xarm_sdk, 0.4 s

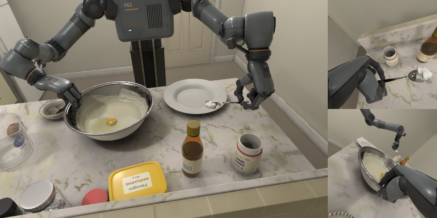R 500 -308 86, 6 20 -98, 31 92 21, 6, tips 17 40 123, 25 62 124, 6 64 124, -14 66 120. L 686 252 136, -20 -31 -93, -86 -39 32, 0, tips 17 -34 108, 24 -51 109, 6 -45 66, -13 -41 59. Camera 1156 -31 519, -79 7 -61, 13 99 -6
right.set_servo_cartesian([500.2, -308.4, 85.9, 167.6, -0.3, 161.3])
right.set_gripper_position(55)
right.move_thumb(16.9, 39.9, 122.9)
right.move_index(24.8, 61.5, 124.4)
right.move_middle(5.6, 63.6, 123.7)
right.move_ring(-14.3, 65.7, 120.4)
left.set_servo_cartesian([686.2, 252.0, 135.7, 160.9, -11.1, -62.1])
left.set_gripper_position(0)
left.move_thumb(16.9, -34.4, 107.6)
left.move_index(24.3, -51.2, 108.6)
left.move_middle(5.6, -44.6, 66.2)
left.move_ring(-13.4, -41.3, 59.1)

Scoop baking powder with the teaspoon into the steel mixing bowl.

right.set_servo_cartesian([500.2, -308.0, 86.0, 167.8, -0.2, 161.3])
right.set_gripper_position(0)
right.move_thumb(17.9, 46.3, 121.3)
right.move_index(24.5, 57.5, 123.1)
right.move_middle(5.6, 62.7, 123.7)
right.move_ring(-14.4, 65.2, 120.3)
left.set_servo_cartesian([659.9, 190.0, 138.4, 160.4, -11.2, -72.5])
left.move_thumb(18.5, -38.6, 105.3)
left.move_index(24.4, -48.4, 106.6)
left.move_middle(5.6, -44.9, 65.5)
left.move_ring(-13.5, -41.2, 59.1)
